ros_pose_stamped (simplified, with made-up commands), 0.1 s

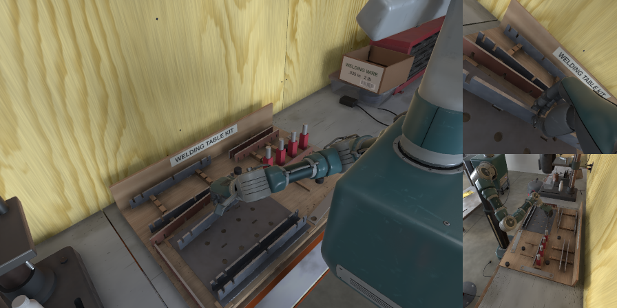R 495 -14 78, 17 -3 -99, 99 -2 17, 0, tips 15 37 124, 24 52 126, 6 53 125, -10 43 56, -22 41 51. Base. Camera 22 350 749, 58 -53 -62, -70 -71 -6
pose: {position: {x: 0.4948, y: -0.0142, z: 0.0779}, orientation: {x: 0.713, y: 0.695, z: 0.049, w: 0.070}}
gripper: {position: 0.0004}
thumb: {thumb_x: 0.0147, thumb_y: 0.0374, thumb_z: 0.1243}
index: {index_x: 0.0237, index_y: 0.0521, index_z: 0.1257}
middle: {middle_x: 0.0061, middle_y: 0.0534, middle_z: 0.1248}
ring: {ring_x: -0.0100, ring_y: 0.0433, ring_z: 0.0557}
little: {little_x: -0.0217, little_y: 0.0413, little_z: 0.0510}
base: {forward: 0.0000, left: 0.0000, turn_left: 0.000}

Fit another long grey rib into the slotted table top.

pose: {position: {x: 0.4948, y: -0.0137, z: 0.0772}, orientation: {x: 0.727, y: 0.683, z: 0.047, w: 0.062}}
gripper: {position: 0.0002}
thumb: {thumb_x: 0.0170, thumb_y: 0.0552, thumb_z: 0.1173}
index: {index_x: 0.0214, index_y: 0.0435, index_z: 0.1215}
middle: {middle_x: 0.0056, middle_y: 0.0466, middle_z: 0.1212}
ring: {ring_x: -0.0103, ring_y: 0.0427, ring_z: 0.0558}
little: {little_x: -0.0212, little_y: 0.0409, little_z: 0.0515}
base: {forward: -0.0002, left: -0.0001, turn_left: 0.000}
